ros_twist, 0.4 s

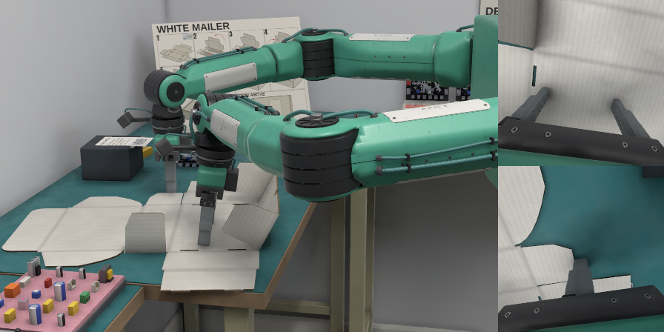R 726 -273 13, -1 -2 -100, -1 -100 2, 0. L 640 -19 16, 14 0 -99, -2 -100 0, 100. Base. Camera 548 1373 524, 1 -96 -27, -100 0 -2

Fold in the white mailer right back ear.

right_twist: {linear: {x: 0.001, y: 0.036, z: 0.082}, angular: {x: 0.00, y: 0.00, z: 0.00}}
right_gripper: {position: 0.000}
left_twist: {linear: {x: 0.000, y: 0.000, z: 0.000}, angular: {x: 0.00, y: 0.00, z: 0.00}}
left_gripper: {position: 0.100}
cmd_vel: {linear: {x: 0.000, y: 0.000}, angular: {z: 0.000}}
